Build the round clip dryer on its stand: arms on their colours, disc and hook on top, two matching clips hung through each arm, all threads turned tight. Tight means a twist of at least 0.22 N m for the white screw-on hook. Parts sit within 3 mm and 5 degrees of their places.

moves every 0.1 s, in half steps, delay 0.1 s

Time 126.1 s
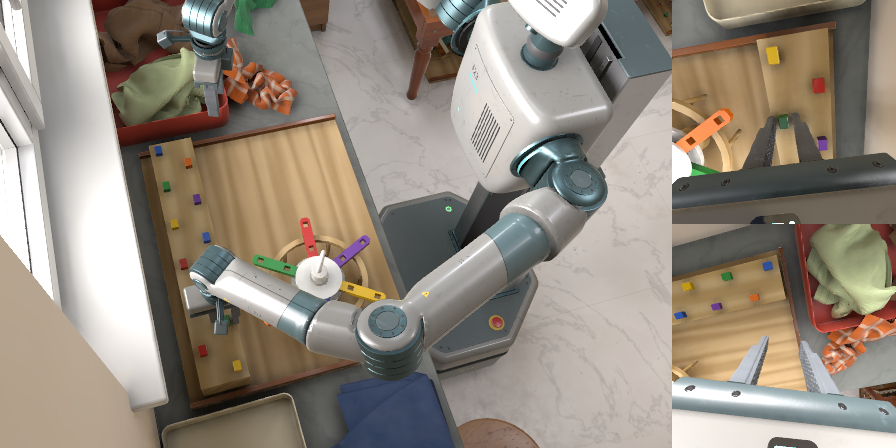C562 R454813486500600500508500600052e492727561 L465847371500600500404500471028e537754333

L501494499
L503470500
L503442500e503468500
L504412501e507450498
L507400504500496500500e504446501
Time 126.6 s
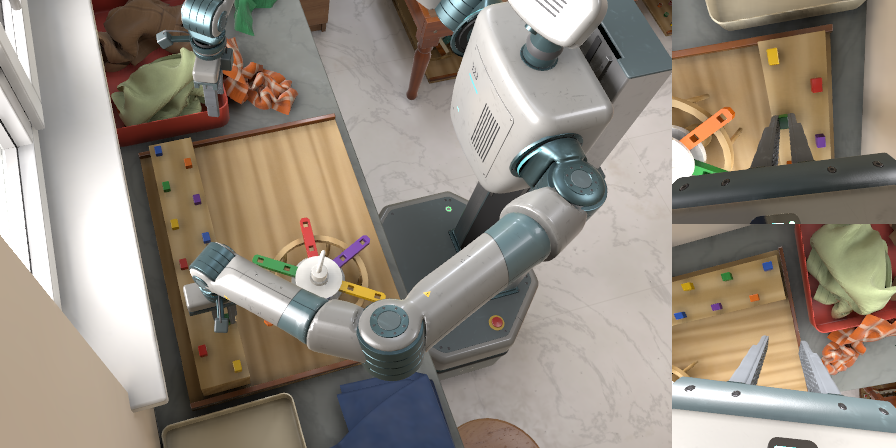C562 R453814486500600500508500600052e492727560 L465841371500600500404500471015e538749333

L521414519501482499500e510452498
L540438536501466499500
L561460555500446500500
L576470568500434500500
L585476577501426499500e508466500
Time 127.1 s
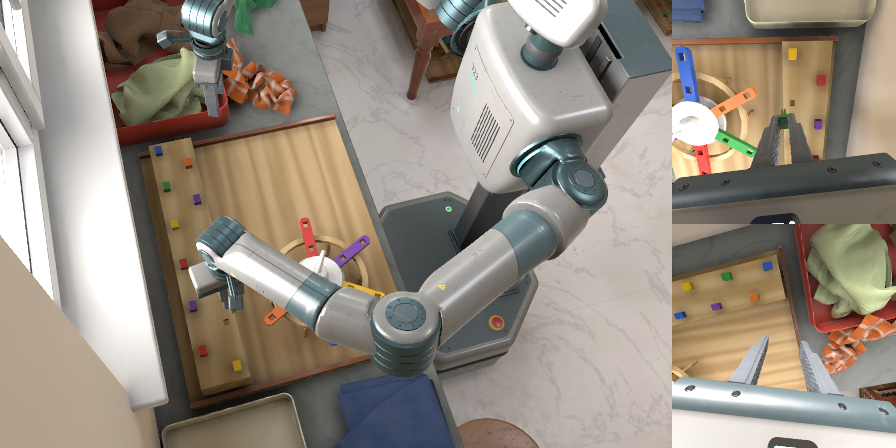C562 R453814486500600500508500600052e492728560 L472826377499600499413499450015e542739331

L587480579501422499500e504466504
L586484581501420499500e502468507
L583490578501424499500e496472513
L571500564501436499500e492478517
L555508550501452499500
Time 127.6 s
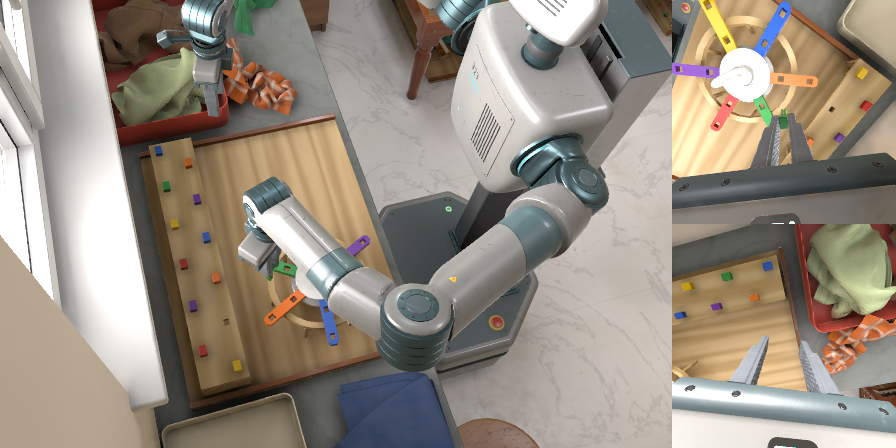C562 R454814486500600500508500600052e492728560 L490822395499600499455499411015e543731332

L532508527501470499500
hold
L506500503
hold
hold
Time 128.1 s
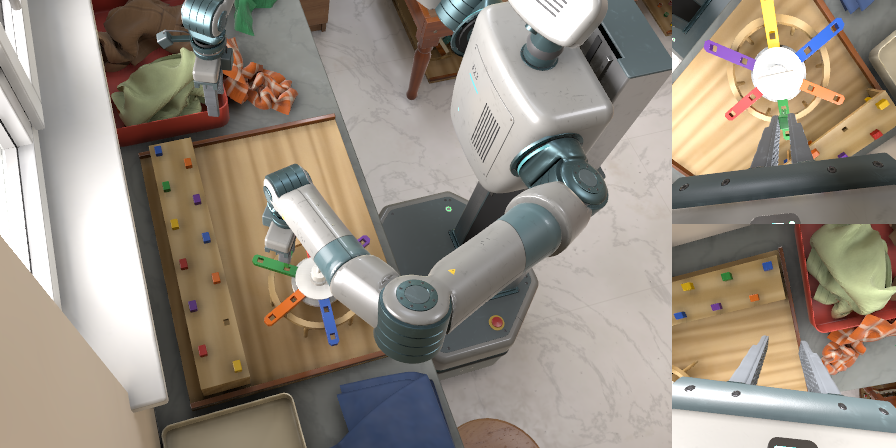C562 R454813486500600500508500600052e492728560 L495824399500600500471500404015e542730333

L503508500
L503520500
L503524500
L503522500
hold
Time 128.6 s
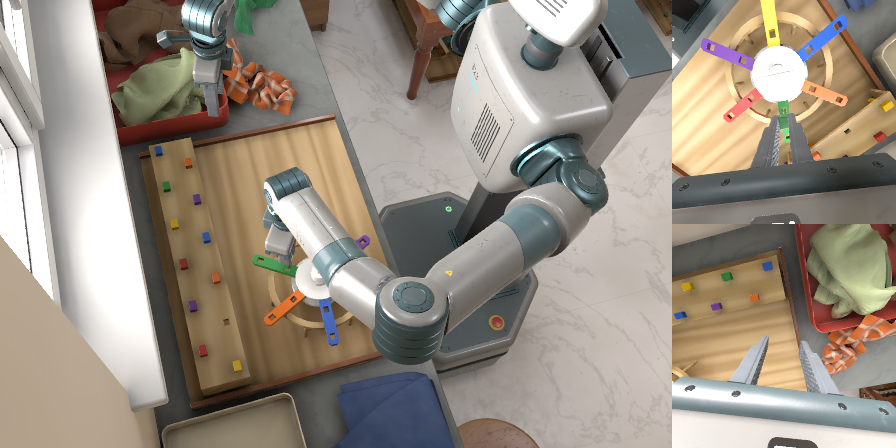C562 R453814486500600500508500600052e492728560 L495827400500600500471500404015e541732333

hold
hold
hold
L503524500
L503546500
L503564500
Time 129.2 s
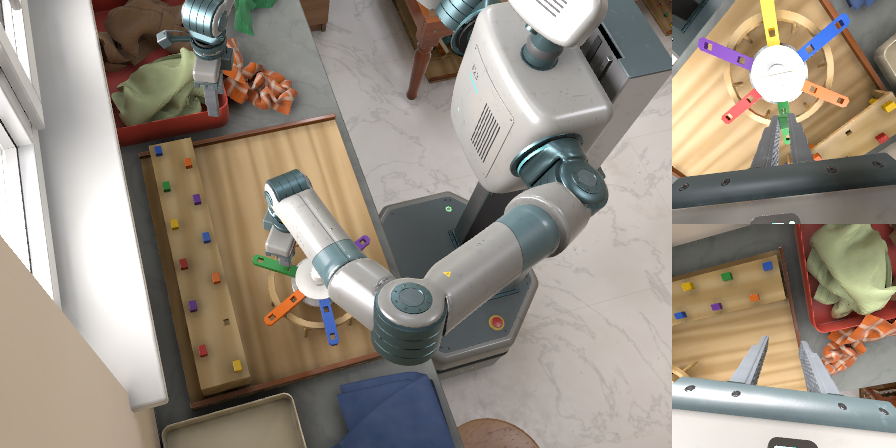C562 R454813486500600500508500600052e492728560 L495830400500600500471500404015e540735334

L500560500
L501540501
L503518500
hold
hold
